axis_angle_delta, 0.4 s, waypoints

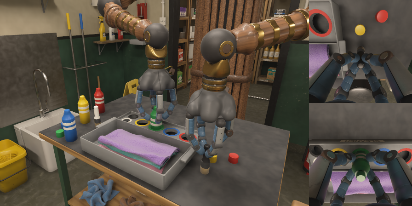R 634 1 93, 0 0 -100, 71 70 0, 41, tips 0 -30 179, 31 0 179, 0 31 180, -30 0 179. L 722 233 85, 0 -1 -100, -70 71 0, 13, tips 0 18 178, 16 0 180, 0 -15 179, -16 0 180. Base. Camera 1231 398 428, -77 -52 -37, -56 83 0

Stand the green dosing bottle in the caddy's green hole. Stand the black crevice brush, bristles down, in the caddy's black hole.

right position: 0.0 0.0 -0.2; gripper: 6.5; thumb: 0.0 -1.5 0.0; index: 1.3 0.0 0.0; middle: 0.0 1.3 -0.1; ring: -1.4 0.0 0.0
left position: 0.0 0.0 0.0; gripper: 0.0; thumb: 0.0 -0.7 -0.4; index: -1.5 0.0 -0.8; middle: 0.0 1.2 -0.7; ring: 1.3 0.0 -0.7
base: 0.0 0.0 0.0
